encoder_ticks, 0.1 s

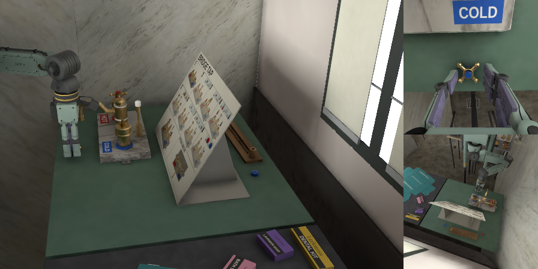R joints -105 84 89 146 -88 -96 142, 460 148 791, 0 0 -100, -4 -100 0, 49. Torso joints 621. Base. Camera 527 -1089 1456, 22 86 -46, 97 -24 2
852,3004,3056,3710,1048,956,3661,49,621,0,0,2048

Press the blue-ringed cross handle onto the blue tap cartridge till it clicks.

850,2997,3075,3710,1069,962,3664,49,621,0,0,2048
